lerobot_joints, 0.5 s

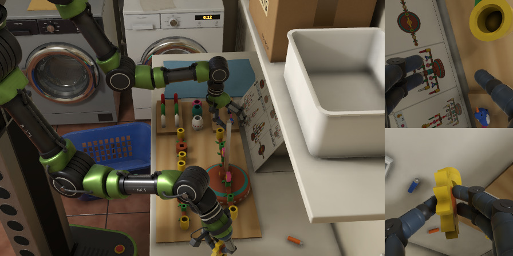R joints 7 19 89 -12 -68 -148, 653 -297 172, 9 13 -99, -82 58 0, 11, tips 0 -15 146, 12 11 147, -12 14 146. L joints 12 17 81 1 -102 -27, 631 294 104, 56 -19 -81, -79 18 -59, 59, tips 0 39 145, 12 -38 147, -12 -38 146. Torso joints 785. Base. Camera 707 -1022 1233, -13 74 -66, 99 17 0
{"right_j1.pos": 7.5, "right_j2.pos": 18.9, "right_j3.pos": 88.9, "right_j4.pos": -12.0, "right_j5.pos": -68.4, "right_j6.pos": -148.5, "right_grip.pos": 9, "right_thumb_x.pos": 0.0, "right_thumb_y.pos": -15.4, "right_thumb_z.pos": 145.8, "right_index_x.pos": 11.5, "right_index_y.pos": 11.5, "right_index_z.pos": 146.6, "right_middle_x.pos": -11.5, "right_middle_y.pos": 14.2, "right_middle_z.pos": 145.7, "left_j1.pos": 12.1, "left_j2.pos": 16.9, "left_j3.pos": 80.8, "left_j4.pos": 0.7, "left_j5.pos": -102.3, "left_j6.pos": -26.9, "left_grip.pos": 47, "left_thumb_x.pos": 0.0, "left_thumb_y.pos": 38.9, "left_thumb_z.pos": 145.0, "left_index_x.pos": 11.5, "left_index_y.pos": -37.7, "left_index_z.pos": 146.7, "left_middle_x.pos": -11.5, "left_middle_y.pos": -37.5, "left_middle_z.pos": 146.3, "t1.pos": 785.0, "forward.pos": 0.0, "left.pos": 0.0, "turn_left.pos": 0.0}

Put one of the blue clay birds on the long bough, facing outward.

{"right_j1.pos": 7.5, "right_j2.pos": 18.9, "right_j3.pos": 89.0, "right_j4.pos": -12.0, "right_j5.pos": -68.4, "right_j6.pos": -148.5, "right_grip.pos": 0, "right_thumb_x.pos": 0.0, "right_thumb_y.pos": 6.1, "right_thumb_z.pos": 136.0, "right_index_x.pos": 11.5, "right_index_y.pos": -1.9, "right_index_z.pos": 141.3, "right_middle_x.pos": -11.5, "right_middle_y.pos": -4.3, "right_middle_z.pos": 137.4, "left_j1.pos": 17.1, "left_j2.pos": 24.5, "left_j3.pos": 67.9, "left_j4.pos": 11.7, "left_j5.pos": -109.8, "left_j6.pos": 8.5, "left_grip.pos": 47, "left_thumb_x.pos": 0.0, "left_thumb_y.pos": 39.1, "left_thumb_z.pos": 145.0, "left_index_x.pos": 11.5, "left_index_y.pos": -38.1, "left_index_z.pos": 146.7, "left_middle_x.pos": -11.5, "left_middle_y.pos": -37.4, "left_middle_z.pos": 146.1, "t1.pos": 785.0, "forward.pos": 0.0, "left.pos": 0.0, "turn_left.pos": 0.0}
